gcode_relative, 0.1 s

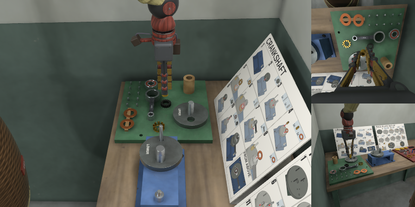R 672 68 124, 0 1 -100, 34 94 1, 17. Camera 418 -713 743, 21 74 -64, 95 -31 -4

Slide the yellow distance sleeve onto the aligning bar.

G91 G1 X-8.5 Y-20.6 Z10.6 A0.2 B0.0 C-0.8 S9.0
